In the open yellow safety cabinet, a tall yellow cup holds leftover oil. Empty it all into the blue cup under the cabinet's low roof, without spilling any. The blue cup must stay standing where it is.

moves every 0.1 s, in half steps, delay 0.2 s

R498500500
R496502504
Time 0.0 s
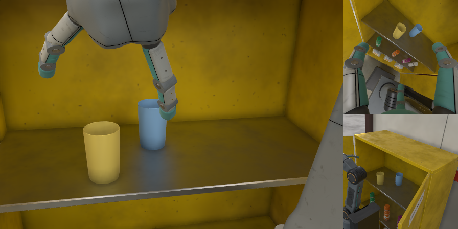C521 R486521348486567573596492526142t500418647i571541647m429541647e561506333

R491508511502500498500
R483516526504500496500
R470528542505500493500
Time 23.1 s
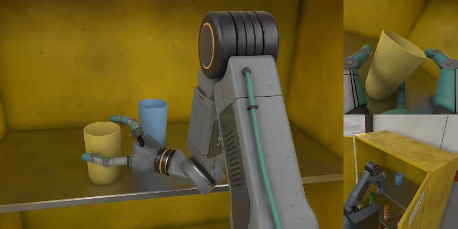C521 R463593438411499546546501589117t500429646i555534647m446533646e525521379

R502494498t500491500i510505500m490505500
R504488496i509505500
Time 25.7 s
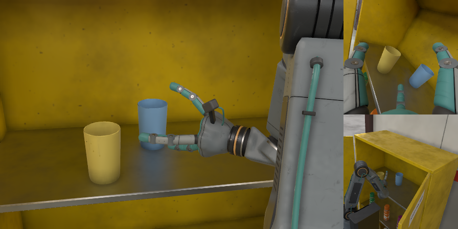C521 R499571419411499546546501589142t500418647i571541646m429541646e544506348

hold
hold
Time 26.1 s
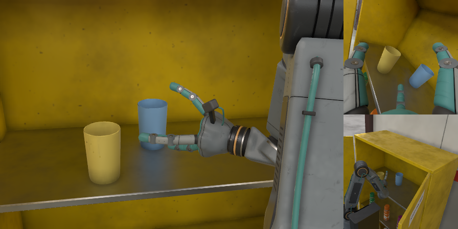C521 R499571419411499546546501589142t500418647i571541646m429541646e544506348

hold
hold
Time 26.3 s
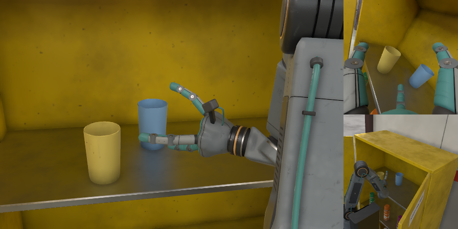C521 R499571419411499546546501589142t500418647i571541646m429541646e544506348

hold
hold
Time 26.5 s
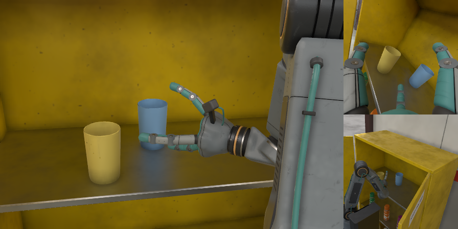C521 R499571419411499546546501589142t500418647i571541646m429541646e544506348

done
